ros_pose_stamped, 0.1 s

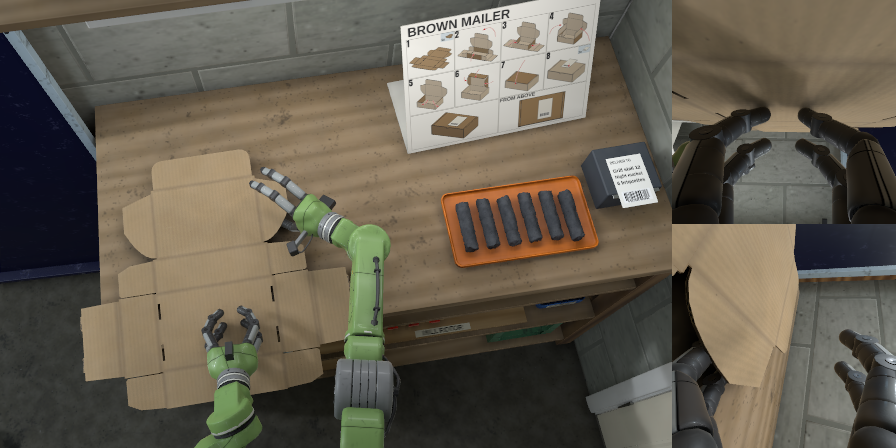R 781 -135 891, 66 70 -28, 19 20 96, 109, tips 19 -63 147, 18 62 147, -18 62 147, -18 -63 147. L 539 -26 855, 86 1 -51, -1 100 0, 26, tips 18 21 147, 18 -21 146, -18 -21 146, -18 20 147. Base. Camera 180 -190 2204, 37 -5 -93, -15 -99 -1
right_pose: {position: {x: 0.7815, y: -0.1354, z: 0.8912}, orientation: {x: 0.297, y: 0.743, z: 0.557, w: 0.222}}
right_gripper: {position: 0.1094}
right_thumb: {thumb_x: 0.0186, thumb_y: -0.0630, thumb_z: 0.1466}
right_index: {index_x: 0.0184, index_y: 0.0625, index_z: 0.1467}
right_middle: {middle_x: -0.0184, middle_y: 0.0623, middle_z: 0.1469}
right_ring: {ring_x: -0.0184, ring_y: -0.0626, ring_z: 0.1471}
left_pose: {position: {x: 0.5394, y: -0.0260, z: 0.8549}, orientation: {x: -0.005, y: 0.868, z: 0.003, w: 0.497}}
left_gripper: {position: 0.0258}
left_thumb: {thumb_x: 0.0184, thumb_y: 0.0207, thumb_z: 0.1466}
left_index: {index_x: 0.0184, index_y: -0.0211, index_z: 0.1462}
left_middle: {middle_x: -0.0184, middle_y: -0.0206, middle_z: 0.1465}
left_ring: {ring_x: -0.0184, ring_y: 0.0204, ring_z: 0.1468}
base: {forward: 0.0000, left: 0.0000, turn_left: 0.000}

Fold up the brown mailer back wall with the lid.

right_pose: {position: {x: 0.7807, y: -0.1349, z: 0.8924}, orientation: {x: 0.296, y: 0.744, z: 0.557, w: 0.222}}
right_gripper: {position: 0.1096}
right_thumb: {thumb_x: 0.0185, thumb_y: -0.0634, thumb_z: 0.1467}
right_index: {index_x: 0.0184, index_y: 0.0627, index_z: 0.1466}
right_middle: {middle_x: -0.0184, middle_y: 0.0626, middle_z: 0.1468}
right_ring: {ring_x: -0.0184, ring_y: -0.0628, ring_z: 0.1470}
left_pose: {position: {x: 0.5399, y: -0.0265, z: 0.8386}, orientation: {x: -0.005, y: 0.866, z: 0.002, w: 0.501}}
left_gripper: {position: 0.0267}
left_thumb: {thumb_x: 0.0184, thumb_y: 0.0207, thumb_z: 0.1468}
left_index: {index_x: 0.0184, index_y: -0.0213, index_z: 0.1462}
left_middle: {middle_x: -0.0184, middle_y: -0.0208, middle_z: 0.1470}
left_ring: {ring_x: -0.0184, ring_y: 0.0207, ring_z: 0.1469}
